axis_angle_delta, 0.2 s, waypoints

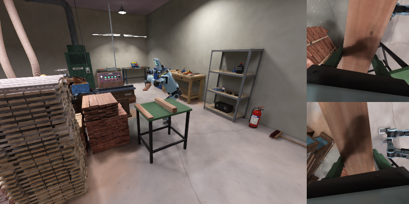R 466 -199 178, 0 -1 -100, -100 0 0, 76. L 374 357 181, 0 0 -100, -100 -1 0, 76. Base. Camera -136 2719 786, 16 -92 -36, -99 -16 -1

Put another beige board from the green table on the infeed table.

right position: 0.0 0.1 0.1; rotation: -0.76 0.65 -0.03 0.1; gripper: 6.6
left position: 0.1 0.1 0.0; rotation: -0.78 0.63 0.02 0.1; gripper: 6.6
base: 1.5 1.1 -1.2
